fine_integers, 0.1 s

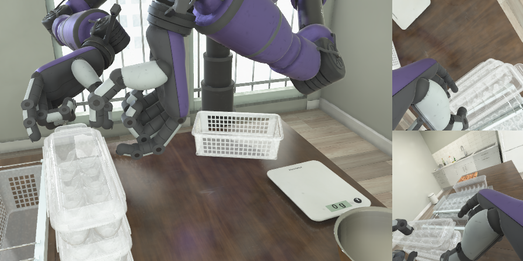R 946 206 211, 48 72 -50, 83 -55 0, 86, tips 26 4 218, 26 157 220, 11 76 130, -17 70 116, -38 69 104. L 968 354 237, 68 -49 -53, 44 -31 84, 32, tips 27 -42 202, 28 -123 204, 11 -76 130, -17 -70 116, -37 -68 105. Camera 1415 884 590, -73 -52 -45, -58 82 -1
94561,20595,21106,-20934,-11234,-12022,8646,2622,396,21819,2609,15716,21959,1075,7606,13003,-1696,7039,11555,-3752,6864,10449,96826,35364,23740,19439,9998,5452,3188,2741,-4156,20177,2759,-12296,20362,1085,-7633,12981,-1709,-7043,11579,-3742,-6834,10481

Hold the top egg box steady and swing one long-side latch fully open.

95403,21696,20394,-20937,-11195,-12078,6468,2722,2096,21819,2709,13916,21959,1075,7506,12403,-1696,7039,11055,-3652,6964,9949,97207,35065,21915,19394,9999,5513,3203,2795,-4104,20263,2754,-12289,20355,1005,-7643,13014,-1721,-7083,11576,-3705,-6832,10511
